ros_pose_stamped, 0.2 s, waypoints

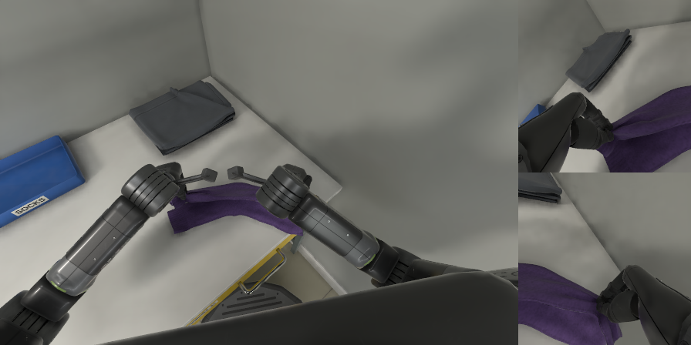R 353 -129 871, 0 0 -100, 84 -54 0, 0, tips 14 40 125, 20 48 125, 4 51 126, -13 47 122, -28 49 109. L 403 135 871, 0 0 -100, -99 -13 0, 0, tips 14 -37 126, 21 -50 125, 4 -50 125, -13 -47 122, -27 -49 109. Base. Head -10 56. Camera 64 -12 1433, 54 -10 -83, -17 -99 0
right_pose: {position: {x: 0.3526, y: -0.1293, z: 0.8706}, orientation: {x: -0.877, y: -0.481, z: 0.000, w: 0.002}}
right_gripper: {position: 0.0000}
right_thumb: {thumb_x: 0.0145, thumb_y: 0.0400, thumb_z: 0.1247}
right_index: {index_x: 0.0196, index_y: 0.0483, index_z: 0.1249}
right_middle: {middle_x: 0.0036, middle_y: 0.0509, middle_z: 0.1260}
right_ring: {ring_x: -0.0128, ring_y: 0.0471, ring_z: 0.1218}
right_little: {little_x: -0.0275, little_y: 0.0487, little_z: 0.1092}
left_pose: {position: {x: 0.4031, y: 0.1348, z: 0.8713}, orientation: {x: 0.752, y: -0.659, z: 0.001, w: 0.001}}
left_gripper: {position: 0.0000}
left_thumb: {thumb_x: 0.0143, thumb_y: -0.0365, thumb_z: 0.1260}
left_index: {index_x: 0.0207, index_y: -0.0503, index_z: 0.1255}
left_middle: {middle_x: 0.0039, middle_y: -0.0495, middle_z: 0.1251}
left_ring: {ring_x: -0.0127, ring_y: -0.0466, ring_z: 0.1219}
left_little: {little_x: -0.0272, little_y: -0.0487, little_z: 0.1088}
base: {forward: 0.0000, left: 0.0000, turn_left: 0.000}
head: {pan: -0.173, tilt: 0.978}

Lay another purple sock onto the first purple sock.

right_pose: {position: {x: 0.3498, y: -0.1285, z: 0.8680}, orientation: {x: -0.877, y: -0.481, z: -0.001, w: 0.002}}
right_thumb: {thumb_x: 0.0171, thumb_y: 0.0578, thumb_z: 0.1177}
right_index: {index_x: 0.0194, index_y: 0.0377, index_z: 0.1205}
right_middle: {middle_x: 0.0047, middle_y: 0.0445, middle_z: 0.1228}
right_ring: {ring_x: -0.0128, ring_y: 0.0478, ring_z: 0.1218}
right_little: {little_x: -0.0276, little_y: 0.0494, little_z: 0.1092}
left_pose: {position: {x: 0.3993, y: 0.1357, z: 0.8696}, orientation: {x: 0.752, y: -0.659, z: 0.001, w: 0.001}}
left_thumb: {thumb_x: 0.0169, thumb_y: -0.0614, thumb_z: 0.1171}
left_index: {index_x: 0.0195, index_y: -0.0381, index_z: 0.1205}
left_middle: {middle_x: 0.0044, middle_y: -0.0457, middle_z: 0.1235}
left_ring: {ring_x: -0.0127, ring_y: -0.0473, ring_z: 0.1218}
left_little: {little_x: -0.0272, little_y: -0.0488, little_z: 0.1088}
base: {forward: 0.0000, left: -0.0001, turn_left: 0.000}
